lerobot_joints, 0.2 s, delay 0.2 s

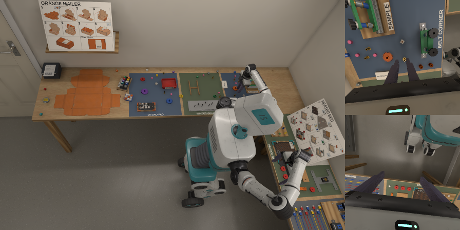R joints -11 136 45 120 -38 86 -128, 303 -217 1064, 0 0 -100, 0 100 0, 128. L joints 92 -5 85 110 -94 -95 74, 297 528 877, -1 -1 -100, 0 -100 1, 25. Torso joints 276. Base. Camera -496 -582 2394, 13 50 -86, 99 -8 10
{"right_j1.pos": -10.9, "right_j2.pos": 136.0, "right_j3.pos": 44.5, "right_j4.pos": 120.4, "right_j5.pos": -38.4, "right_j6.pos": 86.3, "right_j7.pos": -127.8, "right_grip.pos": 100, "left_j1.pos": 91.7, "left_j2.pos": -4.6, "left_j3.pos": 84.6, "left_j4.pos": 110.1, "left_j5.pos": -93.9, "left_j6.pos": -94.8, "left_j7.pos": 74.1, "left_grip.pos": 20, "t1.pos": 275.5, "forward.pos": 0.0, "left.pos": 0.0, "turn_left.pos": 0.0}

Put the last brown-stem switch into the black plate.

{"right_j1.pos": -10.9, "right_j2.pos": 136.0, "right_j3.pos": 44.5, "right_j4.pos": 120.4, "right_j5.pos": -38.4, "right_j6.pos": 86.3, "right_j7.pos": -127.8, "right_grip.pos": 100, "left_j1.pos": 90.5, "left_j2.pos": -7.0, "left_j3.pos": 85.4, "left_j4.pos": 100.5, "left_j5.pos": -91.3, "left_j6.pos": -94.7, "left_j7.pos": 86.5, "left_grip.pos": 20, "t1.pos": 275.5, "forward.pos": 0.0, "left.pos": 0.0, "turn_left.pos": 0.0}
